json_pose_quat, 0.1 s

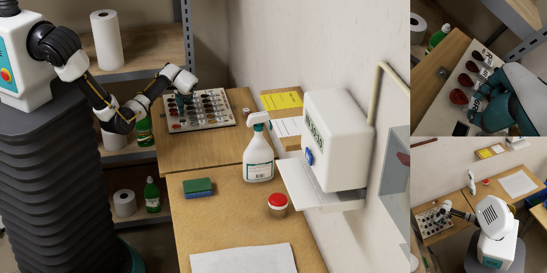R 497 -229 859, 1 4 -100, 72 70 3, 8, tips 15 29 124, 16 61 126, 7 44 63, -10 42 56, -22 41 51. Base. Camera -986 -1447 2092, 65 49 -58, 57 -82 -5
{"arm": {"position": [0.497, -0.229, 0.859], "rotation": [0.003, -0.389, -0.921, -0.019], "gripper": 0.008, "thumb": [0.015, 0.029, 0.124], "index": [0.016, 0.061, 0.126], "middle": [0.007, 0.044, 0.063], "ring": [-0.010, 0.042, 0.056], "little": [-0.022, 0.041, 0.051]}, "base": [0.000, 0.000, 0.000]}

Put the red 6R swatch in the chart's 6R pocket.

{"arm": {"position": [0.498, -0.228, 0.853], "gripper": 0.000, "thumb": [0.017, 0.044, 0.120], "index": [0.018, 0.045, 0.121], "middle": [0.006, 0.044, 0.063], "little": [-0.021, 0.041, 0.051]}}
